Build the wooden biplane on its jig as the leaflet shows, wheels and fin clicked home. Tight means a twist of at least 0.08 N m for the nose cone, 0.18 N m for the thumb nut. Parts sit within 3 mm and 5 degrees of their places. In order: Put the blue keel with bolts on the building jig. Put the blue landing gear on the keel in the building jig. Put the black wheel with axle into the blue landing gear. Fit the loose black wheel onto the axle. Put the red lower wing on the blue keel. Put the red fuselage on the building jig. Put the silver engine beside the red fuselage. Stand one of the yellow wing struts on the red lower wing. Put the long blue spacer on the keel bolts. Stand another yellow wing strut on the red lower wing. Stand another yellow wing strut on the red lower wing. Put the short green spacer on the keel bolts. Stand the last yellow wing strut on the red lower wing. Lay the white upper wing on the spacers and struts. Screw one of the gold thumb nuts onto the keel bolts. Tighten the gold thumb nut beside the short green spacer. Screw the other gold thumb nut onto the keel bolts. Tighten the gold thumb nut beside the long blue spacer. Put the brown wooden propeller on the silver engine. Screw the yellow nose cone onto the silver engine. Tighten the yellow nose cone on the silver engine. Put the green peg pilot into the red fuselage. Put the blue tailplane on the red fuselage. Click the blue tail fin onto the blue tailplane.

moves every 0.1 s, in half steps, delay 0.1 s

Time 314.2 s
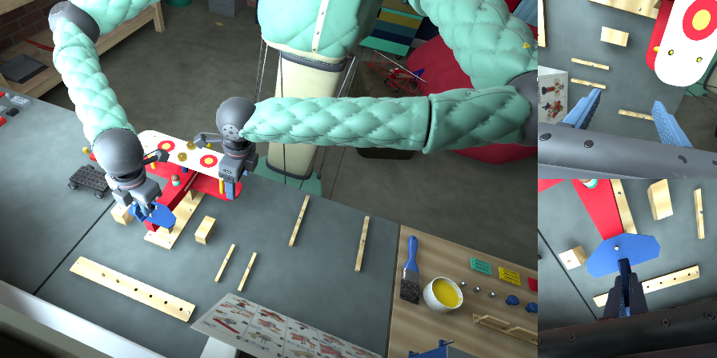C552 R435668358499600500590500457007e376607468 L491656372500600500535500594074e611565352

R508512527500484500500
hold
hold
hold
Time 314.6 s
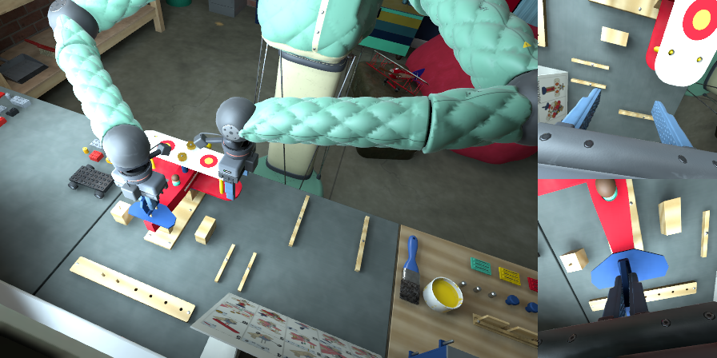C552 R436671362500600499594500466007e373607473 L491656372500600500535500594074e611565352

R504504500
R505508502
R503510503501500502500
R501508502
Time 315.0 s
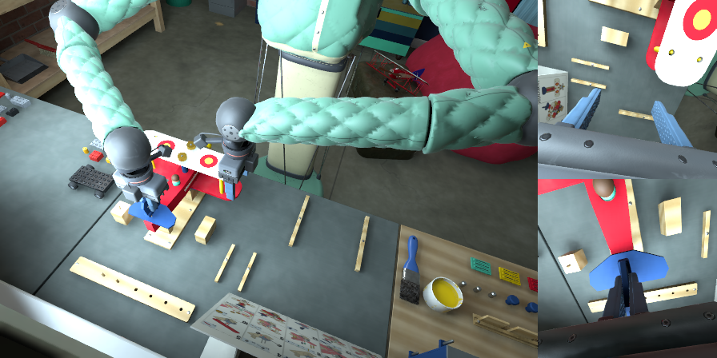C552 R436672362500600500594500466007e374608473 L491656372500600500535500594074e611565352

R503508501
R503506501
R503502501
hold
